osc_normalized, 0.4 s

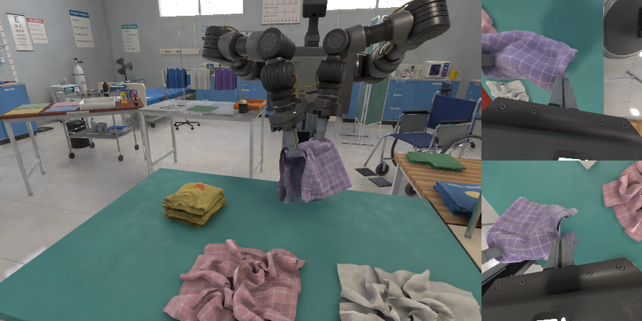R 594 -43 1018, 0 27 -96, 87 -47 -13, 2. L 460 38 1019, 17 -8 -98, -85 49 -19, 2. Base. Camera 1341 -49 1277, -91 -19 -37, -20 98 0

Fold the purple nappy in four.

[0.058, -0.136, 0.010, 0.045, 0.084, -0.275, 0.92, 0.153, 0.023, 0.009, 0.115, -0.150, -0.315, 0.99, 0.000, 0.000, 0.000]
